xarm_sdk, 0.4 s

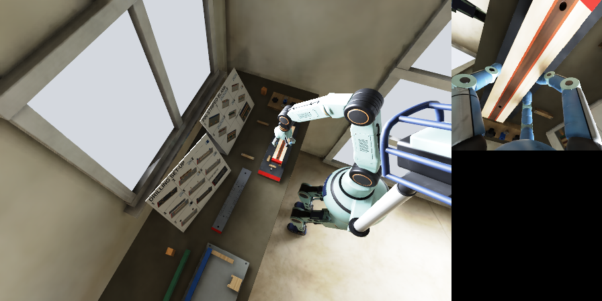R 379 -82 77, -3 -1 -100, 100 2 -3, 52, tips 0 -52 147, 18 14 144, -23 14 144. Base. Camera 343 646 1238, 23 -42 -88, -90 -43 -3
arm.set_servo_cartesian([378.6, -82.3, 77.2, -178.2, 0.7, 91.1])
arm.set_gripper_position(309)
arm.move_thumb(0.0, -52.2, 146.6)
arm.move_index(17.9, 14.0, 144.2)
arm.move_middle(-22.9, 13.8, 144.2)
base.move(0.0, 0.0, 0.0)

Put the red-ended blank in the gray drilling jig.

arm.set_servo_cartesian([389.4, -83.9, 53.3, -177.9, 0.9, 91.1])
arm.set_gripper_position(217)
arm.move_thumb(0.0, -29.2, 143.5)
arm.move_index(19.8, -0.1, 141.5)
arm.move_middle(-24.9, 2.4, 142.3)
base.move(0.0, 0.1, 0.0)
